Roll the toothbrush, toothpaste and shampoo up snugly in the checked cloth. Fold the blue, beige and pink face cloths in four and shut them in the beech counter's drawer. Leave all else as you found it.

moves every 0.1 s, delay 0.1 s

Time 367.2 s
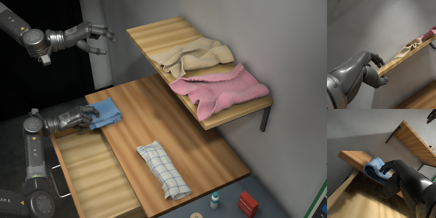C542 R423746507559574533565433536057t515512624i524584625m506583625r490540567l478539560e395740405 L449660508580557516444582489040t515481624i524425625m506425625r490460566l479461559e334639544

R502496500t500504500i500495500m500495500
R502496500t500504500i500495500m500495500
R502496501t500504500i500495500m500495500
R502495501t500503500i500495500m500495500
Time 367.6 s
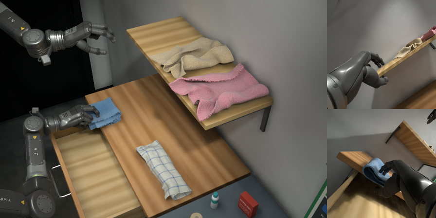C542 R424745507558574533565433536048t515517624i524580625m506579625r490540567l478539560e396740405 L449660508580557516444582489040t515481624i524425625m506425625r490460566l479461559e334639544

R502495500t500503500i500495500m500495500
R501495500t500503500i500495500m500495500
R501495500t500504500i500495500m500495500
R502495500t500504500i500495500m500495500
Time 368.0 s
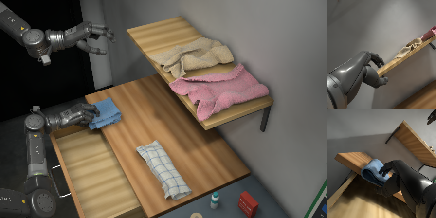C542 R425744508558574533565433536039t515520624i524574625m506574625r490540567l478539560e396739406 L449660508580557516444582489040t515481624i524425625m506425625r490460566l479461559e334639544

R502496500t500504500i500495500m500495500
R501496500t500504500i500495500m500495500
R501495500t500504500i500495500m500495500
R502495500t500504500i500495500m500495500
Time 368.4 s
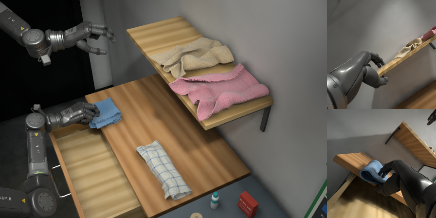C542 R425742508558574533565433536029t515524624i524568625m506568625r490540567l478539560e397739407 L449660508580557516444582489040t515481624i524425625m506425625r490460566l479461559e334639544

R501496500t500504500i500495500m500495500
R501497500t500505500i500495500m500495500
Rt499505500i500495500m500494500
Rt499505500i500494500m500494500
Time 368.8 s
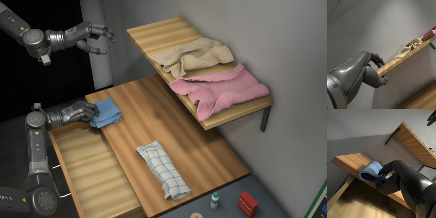C542 R426741509558574533565433536019t516529625i524563626m506563626r490540567l478539560e397738407 L449660508580557516444582489040t515481624i524425625m506425625r490460566l479461559e334639544

Rt500505500i500494500m500494500
Rt500506500i500493500m500493499
Rt500507499i500492499m500492498
Rt500503499i499491499m500491498
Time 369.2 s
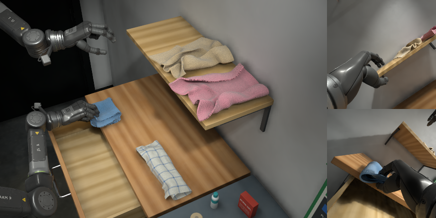C542 R426741509558574533565433536013t515531625i524558627m507559627r490540567l478539560e397738407 L449660508580557516444582489040t515481624i524425625m506425625r490460566l479461559e334639544

Rt500505499m499495498
Rt500514496i498492497m499492496r500500498l501500499
Rt501524493i497489495m499489494r500500497l501500497
Rt502530490i496487494m499486493
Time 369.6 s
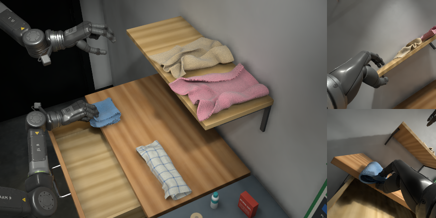C542 R426741509558574533565433536011t516529626i525554627m507557627r490540566l479539560e397738407 L449660508580557516444582489040t515481624i524425625m506425625r490460566l479461559e334639544

Rr500500497l501500497
Rr500500497l501500497
Rr500500497
R499500498r500500497l500500498
